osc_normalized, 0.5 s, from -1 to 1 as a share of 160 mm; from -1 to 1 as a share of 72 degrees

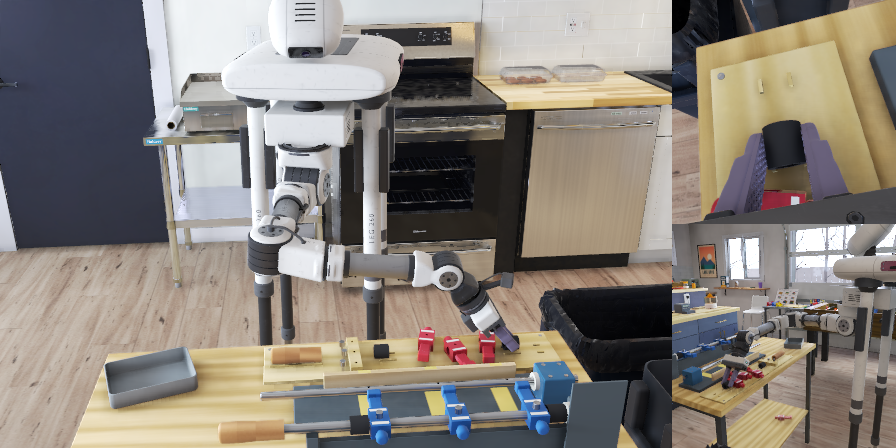R 564 488 855, -13 63 -77, 98 21 0, 28. Base. Camera 1897 313 1670, -91 -13 -39, -14 99 -2

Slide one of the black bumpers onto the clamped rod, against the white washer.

[0.136, -0.263, 0.272, 0.000, 0.000, 0.000, 0.67, 0.000, 0.000, 0.000]
